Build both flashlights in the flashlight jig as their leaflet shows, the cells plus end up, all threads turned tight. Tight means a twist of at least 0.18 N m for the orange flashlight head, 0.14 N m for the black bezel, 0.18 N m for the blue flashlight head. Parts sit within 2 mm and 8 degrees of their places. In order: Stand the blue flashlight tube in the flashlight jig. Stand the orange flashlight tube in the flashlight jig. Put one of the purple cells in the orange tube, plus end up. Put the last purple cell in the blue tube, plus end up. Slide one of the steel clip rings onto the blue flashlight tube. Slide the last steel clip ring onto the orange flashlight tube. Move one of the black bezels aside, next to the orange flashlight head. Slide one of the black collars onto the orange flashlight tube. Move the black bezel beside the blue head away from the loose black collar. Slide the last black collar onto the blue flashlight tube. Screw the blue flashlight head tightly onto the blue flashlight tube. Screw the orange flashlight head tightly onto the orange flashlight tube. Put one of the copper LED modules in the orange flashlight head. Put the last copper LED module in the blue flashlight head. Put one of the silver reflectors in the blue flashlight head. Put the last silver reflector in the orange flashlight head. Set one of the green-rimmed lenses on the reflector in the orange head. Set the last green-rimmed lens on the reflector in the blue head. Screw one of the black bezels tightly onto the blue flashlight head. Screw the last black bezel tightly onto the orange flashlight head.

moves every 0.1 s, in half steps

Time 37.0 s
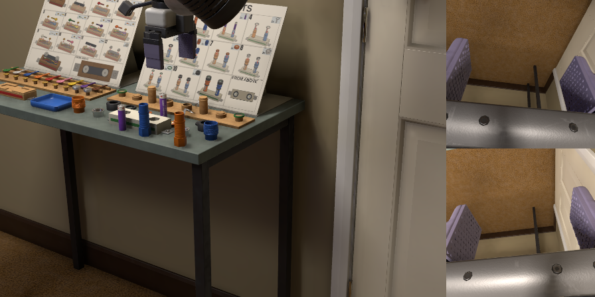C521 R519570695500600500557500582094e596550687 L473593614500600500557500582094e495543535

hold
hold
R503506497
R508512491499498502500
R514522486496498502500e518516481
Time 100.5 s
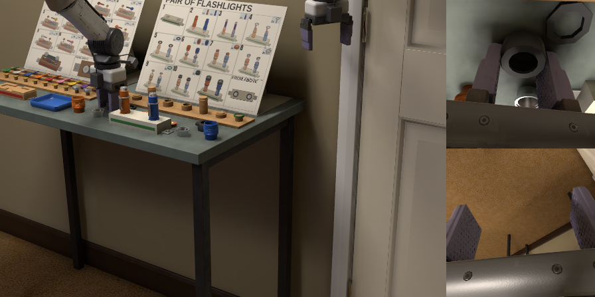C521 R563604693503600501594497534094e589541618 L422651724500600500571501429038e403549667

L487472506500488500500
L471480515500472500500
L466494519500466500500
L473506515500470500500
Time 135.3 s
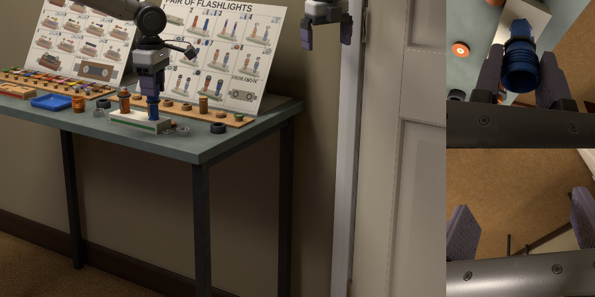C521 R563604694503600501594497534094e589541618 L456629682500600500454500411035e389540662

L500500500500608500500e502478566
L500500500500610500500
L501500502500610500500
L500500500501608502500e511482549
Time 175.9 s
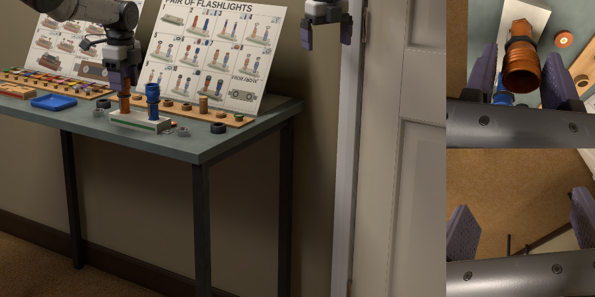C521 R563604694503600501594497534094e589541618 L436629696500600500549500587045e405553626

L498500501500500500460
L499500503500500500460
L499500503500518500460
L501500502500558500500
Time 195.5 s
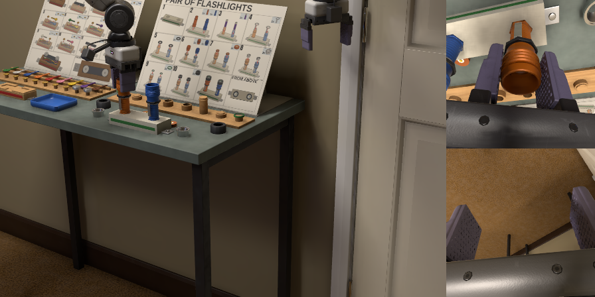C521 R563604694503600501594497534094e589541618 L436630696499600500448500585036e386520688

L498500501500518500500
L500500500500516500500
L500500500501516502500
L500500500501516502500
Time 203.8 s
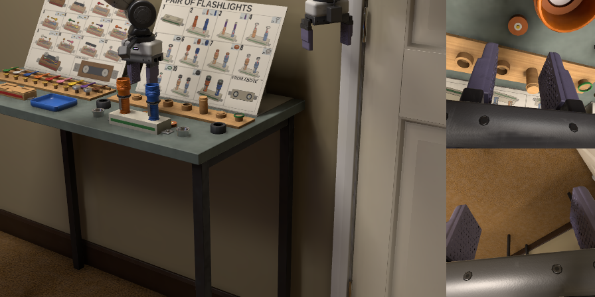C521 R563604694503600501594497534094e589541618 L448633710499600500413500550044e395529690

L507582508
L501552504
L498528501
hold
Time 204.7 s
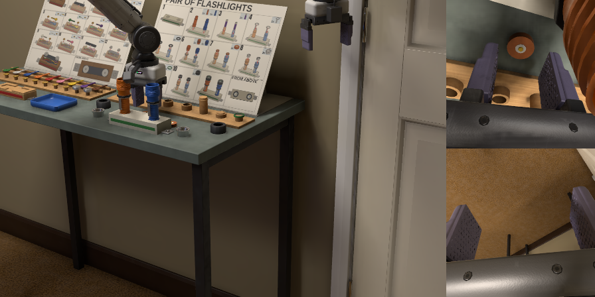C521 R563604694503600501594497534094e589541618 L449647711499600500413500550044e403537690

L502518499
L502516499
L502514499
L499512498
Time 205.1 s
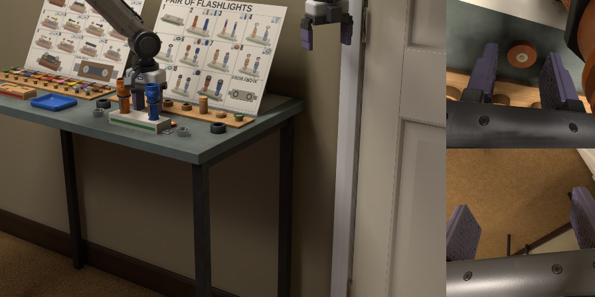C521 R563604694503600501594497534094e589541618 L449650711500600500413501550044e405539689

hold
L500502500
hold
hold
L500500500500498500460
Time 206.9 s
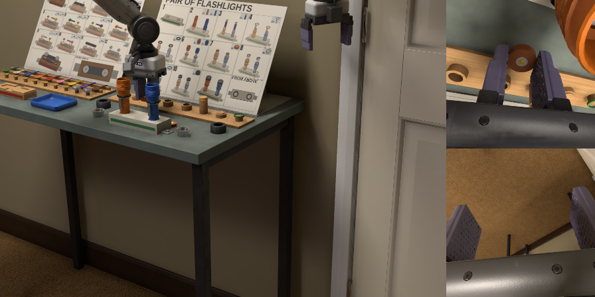C521 R563604694503600501594497534094e589541618 L449638711500600501412500548027e397532689

L484394484507460502500
L470404470509444501500
L457420457510436499500
L451460450511434496500
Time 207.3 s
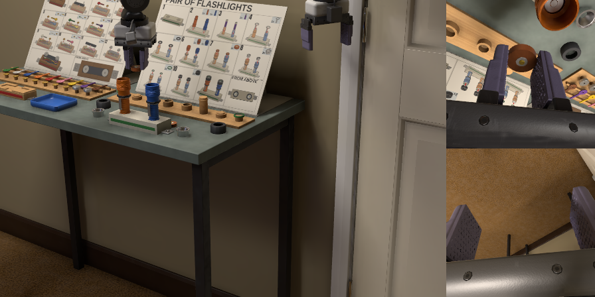C521 R563604694503600501594497534094e589541618 L443617705498600507401498512027e382523677

L454498454511438496500
L469518468510452497500
L485522486506470500500
L495514497503486501500
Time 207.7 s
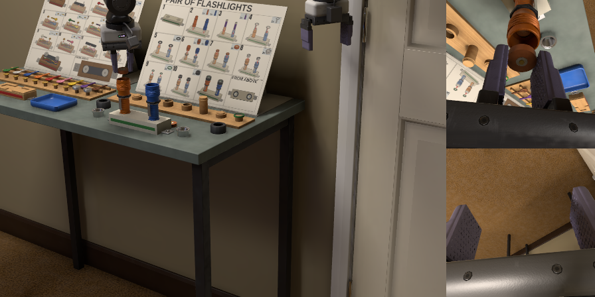C521 R563604694503600501594497534094e589541618 L436618698497599513403500476027e377525664

L499504498500496500500
hold
hold
L500502500
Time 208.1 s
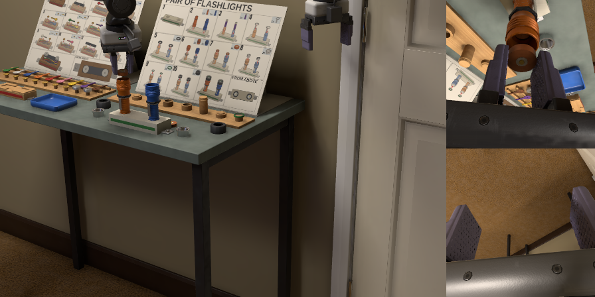C521 R563604694503600501594497534094e589541618 L436619698496599513403500474027e378525663

L500506500
L500510500
L500510500499500498500
L500510500
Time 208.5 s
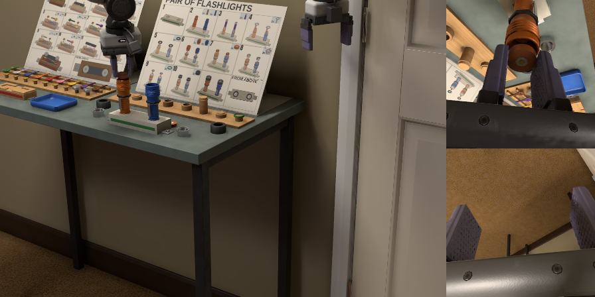C521 R563604694503600501594497534094e589541618 L436621698497599513403501474027e378526664

L500508500
L501504497
L503502495
L501504496493500498500
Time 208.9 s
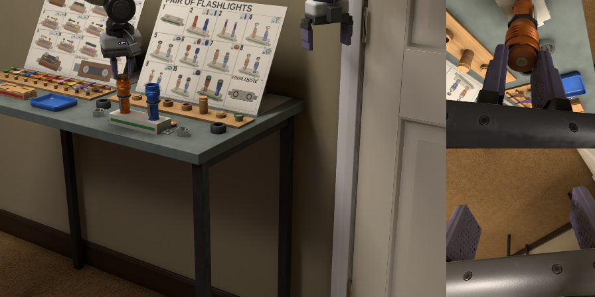C521 R563604694503600501594497534094e589541618 L436622697497599512403501474027e378526663

L500504500486500496500
L499504504482500495500
L499504503484500495500
L501502502491500497500
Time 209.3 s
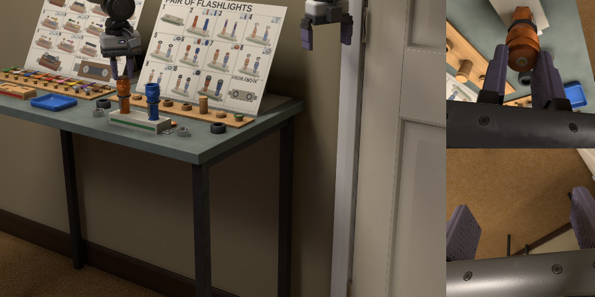C521 R563604694503600501594497534094e589541618 L436623697501600501403501474027e379525667

hold
hold
hold
L500500500500500500518
hold
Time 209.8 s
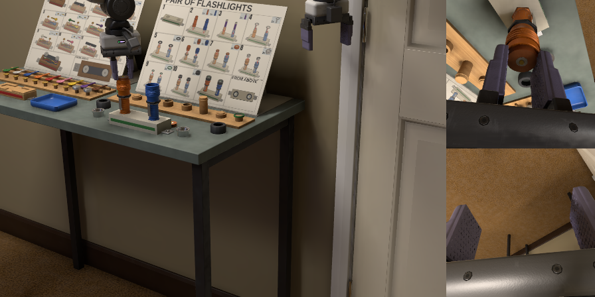C521 R563604694503600501594497534094e589541618 L436623698501600500403501474028e379525668

hold
hold
hold
hold
L500498500
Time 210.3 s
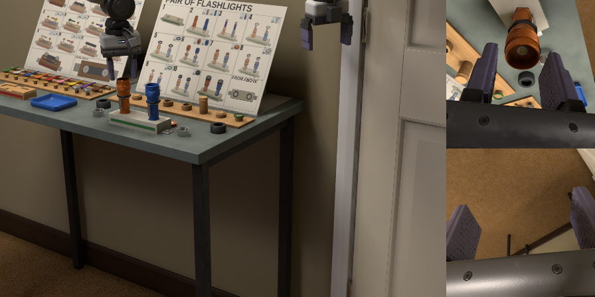C521 R563604694503600501594497534094e589541618 L436623698501600500403501474045e379525668

L500486500500498500500
L502468499500492500500
L510444499498474501500
L523426495498454501500
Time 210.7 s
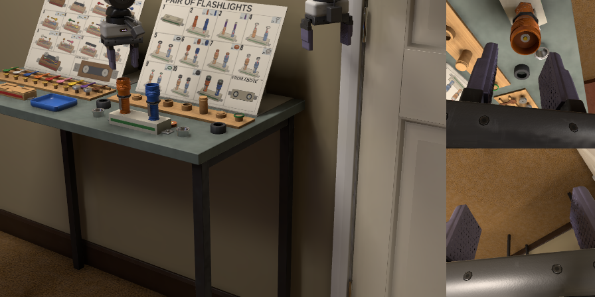C521 R563604694503600501594497534094e589541618 L438614697501600500408501461045e377523666

L546424492500432500500
L567436487500414500500
L585470484498406501500
L589508484498404501500
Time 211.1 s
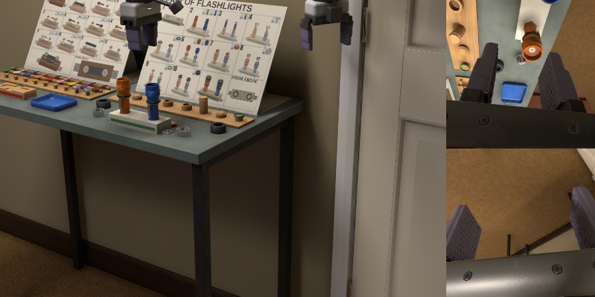C521 R563604694503600501594497534094e589541618 L452604695501600500449500414045e380528663

L581548485500406500500
L563576487501406502500
L545594490500404500500e568570464
L532600494500406500500
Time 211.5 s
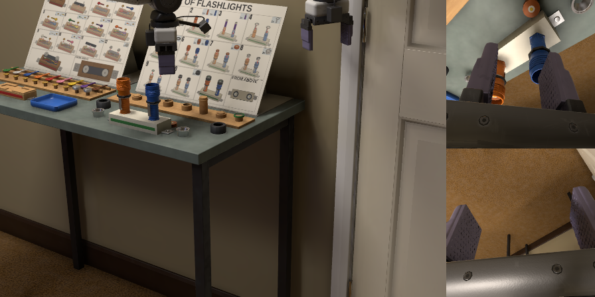C521 R563604694503600501594497534094e589541618 L465621692500600500518500402045e395545658

L518602497500406500500
L513600496500406500500
L508586498501410502500
L504570499501416502500
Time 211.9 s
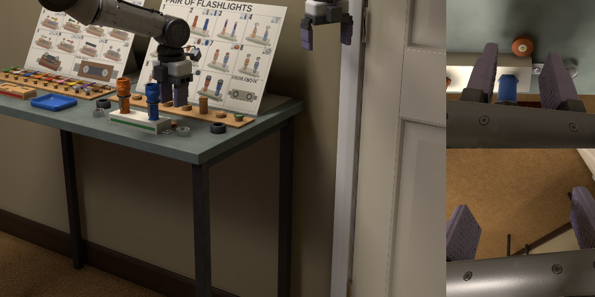C521 R563604694503600501594497534094e589541618 L468641692500600499577500436045e409556648

L499548498502436499500
L497530499502460499500
L499514503501482502500
L501504502
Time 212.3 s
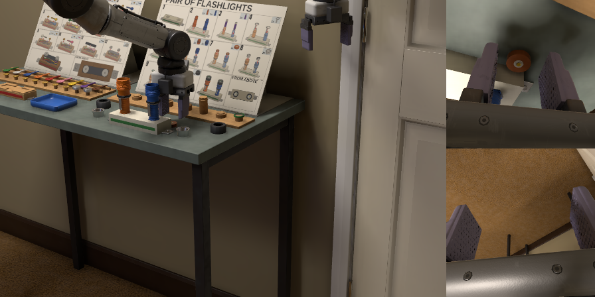C521 R563604694503600501594497534094e589541618 L467647692500600500591500458045e416559644

L500500500500500500500
hold
hold
L500506500
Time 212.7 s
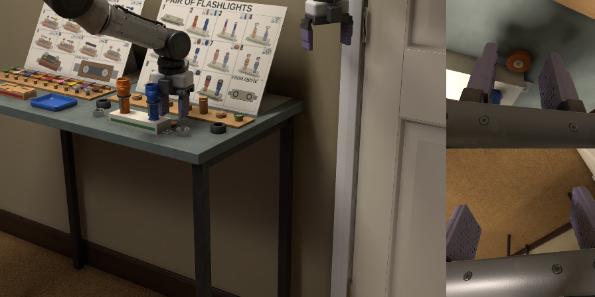C521 R563604694503600501594497534094e589541618 L467647692500600500591500458045e416559644

L500512500501500497500
L502516499
L500518500
L501514502
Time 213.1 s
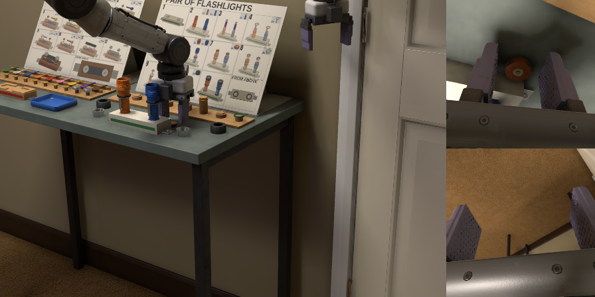C521 R563604694503600501594497534094e589541618 L467650692501600500591499458045e417560644

L501510502
L500506500
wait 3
L500500500500500500460
L500500500500500500460
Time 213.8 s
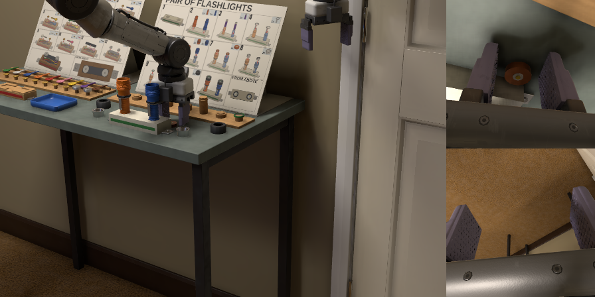C521 R563604694503600501594497534094e589541618 L467651692501600500591499458045e418560644

L500500500500500500460
hold
L500500500500500500463
hold
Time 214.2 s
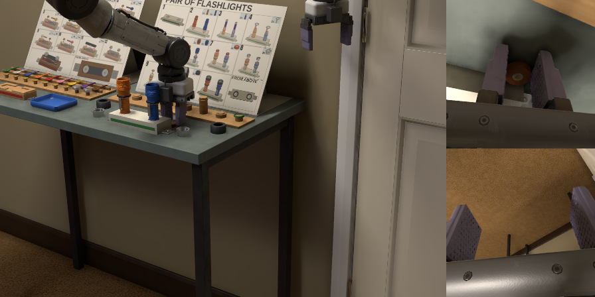C521 R563604694503600501594497534094e589541618 L467651692501600500591499458027e418560644

hold
hold
L500492500
L500476500e484494501
L500448500e472488496
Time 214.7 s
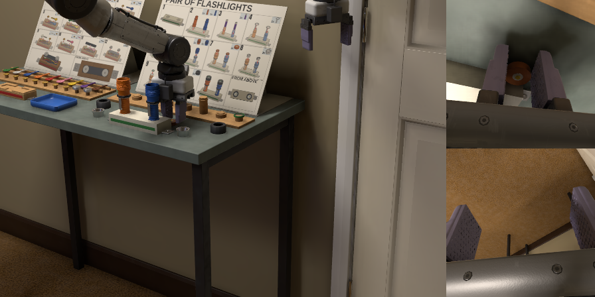C521 R563604694503600501594497534094e589541618 L468649692501600500591499458027e416560644

L498416501e462482491
L497398499498500501500
L495394497
L485404492495500504500
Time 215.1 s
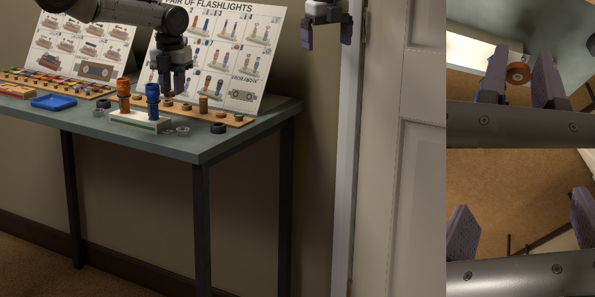C521 R563604694503600501594497534094e589541618 L467629692501600500591499458027e408555642

L469420482491500505500
L459446477487500506500
L457484476485500507500
L467510481487500506500
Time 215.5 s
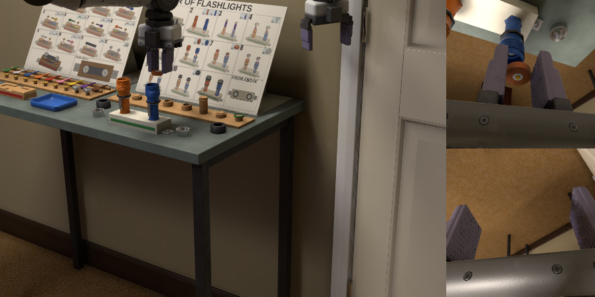C521 R563604694503600501594497534094e589541618 L459617687497600492591500458027e400551640

L482518489
L494514495496500501500
hold
hold
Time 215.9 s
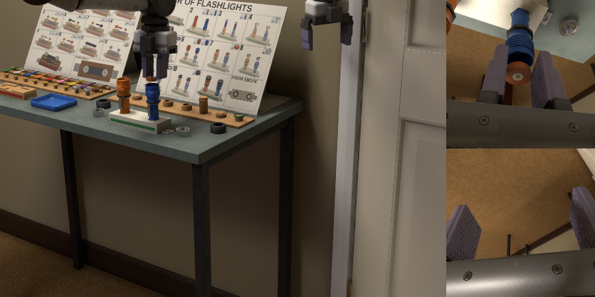C521 R563604694503600501594497534094e589541618 L457620685495599488591499458027e400551640

hold
hold
L500504500
L500510500
L500512500
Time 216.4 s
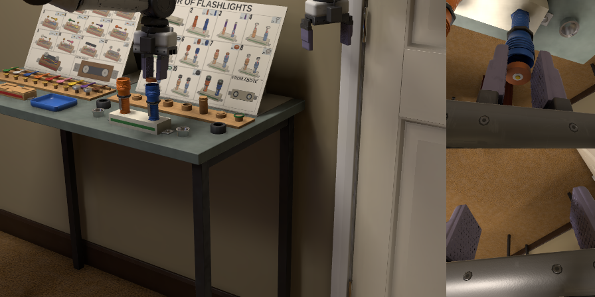C521 R563604694503600501594497534094e589541618 L457621685495599488591500458027e400551640

L502510499
L502506499
L501504502
L501502504
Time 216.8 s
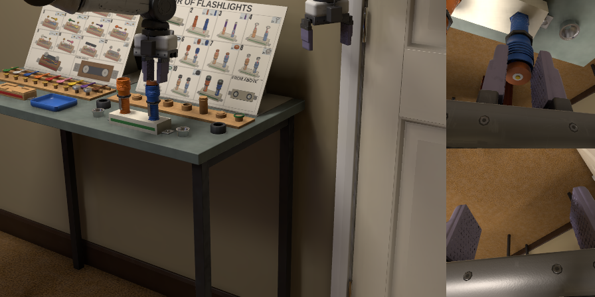C521 R563604694503600501594497534094e589541618 L457623686495599488591500458027e401552640

L501502504508500498500
L500502500515500493500
L499502498517500493500
L499500498515500493500
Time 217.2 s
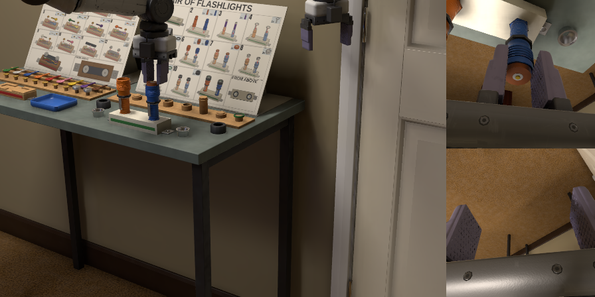C521 R563604694503600501594497534094e589541618 L457623686498600496591500458027e400550637

L500500500509500495500
hold
hold
hold
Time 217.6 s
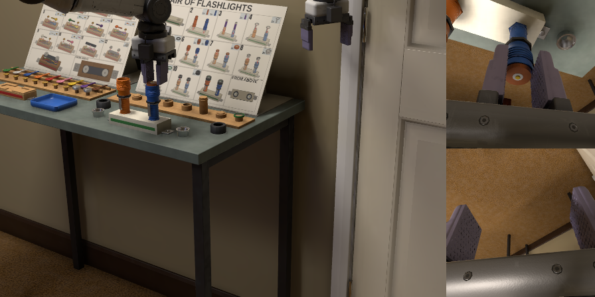C521 R563604694503600501594497534094e589541618 L457623686501600500591499458027e399550635

hold
L500500500500500500522
hold
hold
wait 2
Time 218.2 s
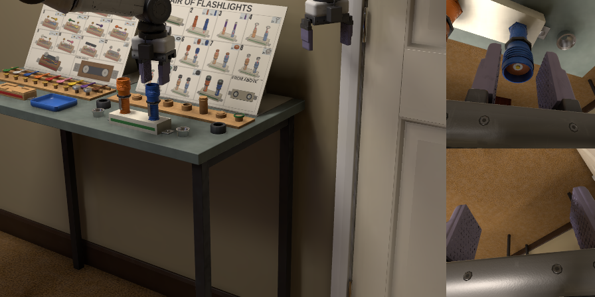C521 R563604694503600501594497534094e589541618 L457623686501600500591499458043e399550635

hold
hold
L501490497
L503474497
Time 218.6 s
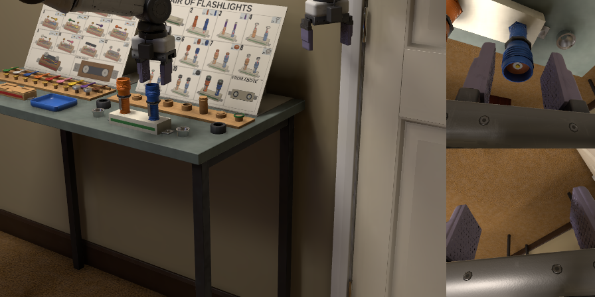C521 R563604694503600501594497534094e589541618 L457622686501600500591499458049e399550635

L518460484
L539452465e505502488
L557478449e519512481
L562522445e539524477
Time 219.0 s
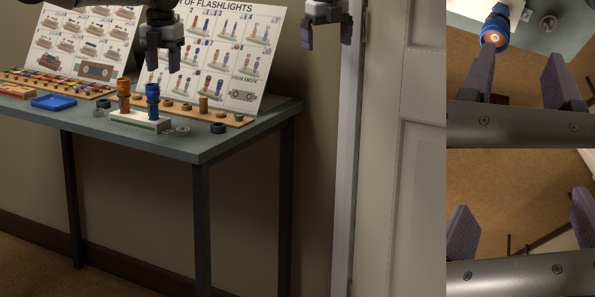C521 R563604694503600501594497534094e589541618 L465615679501600500591499458049e400550632

L554566452e548528481
L538596467e547526489
L519602481
L510594491500500500500
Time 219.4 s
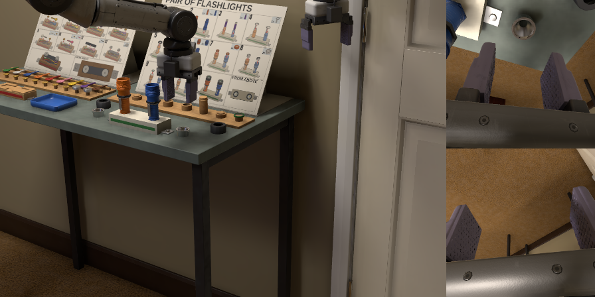C521 R563604694503600501594497534094e589541618 L473633671500600500591500458049e410556630

L503570495
L501544497
L500522500
L500508500
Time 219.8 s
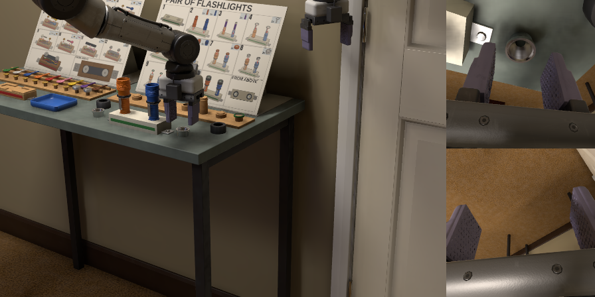C521 R563604694503600501594497534094e589541618 L474644671500600500591500458049e415558631

hold
hold
L500508500
L498514501501500502500
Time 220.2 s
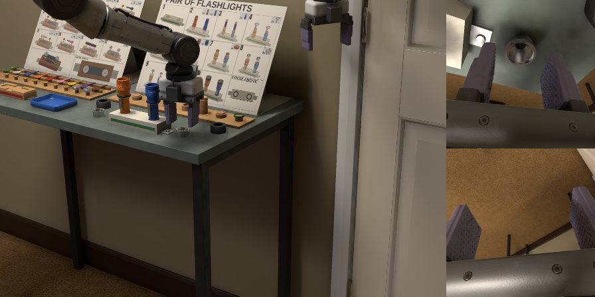C521 R563604694503600501594497534094e589541618 L474645671500600500591500458049e415558631

L500518500
L502518499
L500516500
L498512501
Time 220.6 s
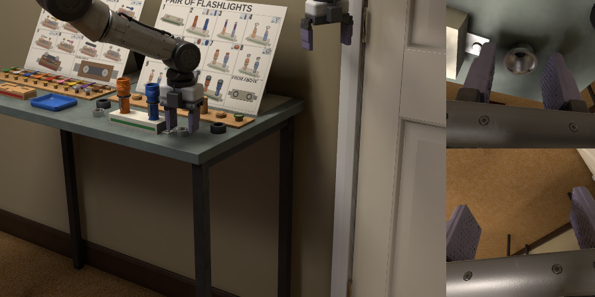C521 R563604694503600501594497534094e589541618 L474649671500600500591501458049e417559631

L498506501
L500502500
hold
hold
L500500500498500501460
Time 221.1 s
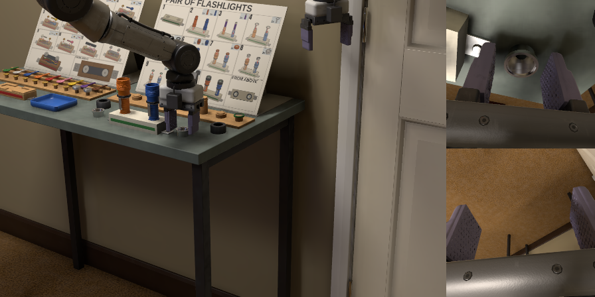C521 R563604694503600501594497534094e589541618 L474650670500600500591500458049e417559631

L500500500498500501460
L501500502500500500460
hold
hold
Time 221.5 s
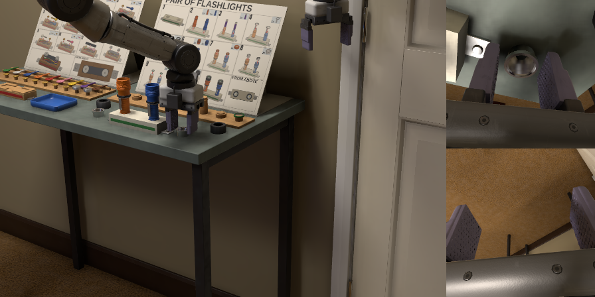C521 R563604694503600501594497534094e589541618 L474650671499600500591500458038e417560632

L500500500500500500460
L499500498500500500467
hold
L500492500
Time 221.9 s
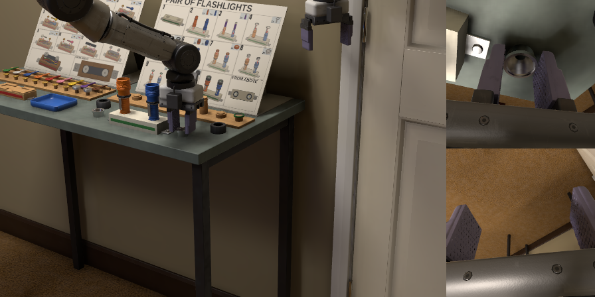C521 R563604694503600501594497534094e589541618 L474649670499600500591500458032e417559631

L500476500
L498450501
L493420504496500501500e462482499
L485398511494500502500
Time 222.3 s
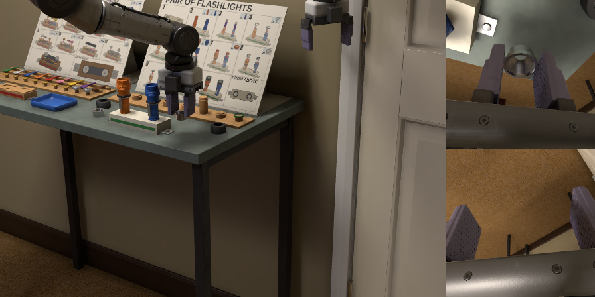C521 R563604694503600501594497534094e589541618 L473636671499600498591500458032e412557630

L472390519493500504500
L459394523491500505500
L446404536491500505500
L439436540491500505500
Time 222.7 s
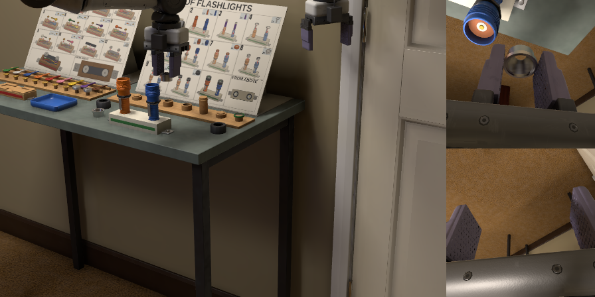C521 R563604694503600501594497534094e589541618 L463614677496600493591501458032e402552633

L441480539491500505500
L456514528493500504500
L477526514495500504500
L493522504
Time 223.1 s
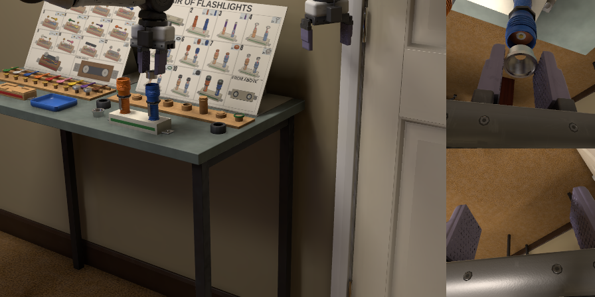C521 R563604694503600501594497534094e589541618 L456617682493599488591501458032e398549637

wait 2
L500500500
hold
L500502500
L500508500499500498500
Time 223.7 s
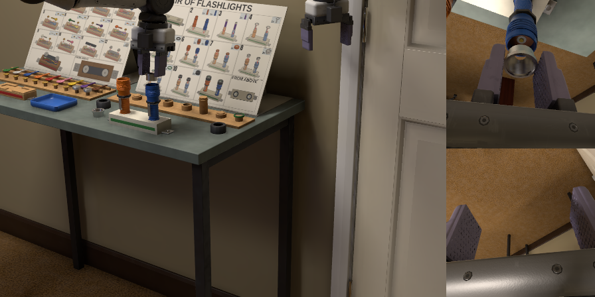C521 R563604694503600501594497534094e589541618 L456618682493599488591501458032e399550637

L500512500
L500510500
L500508500
L501506502
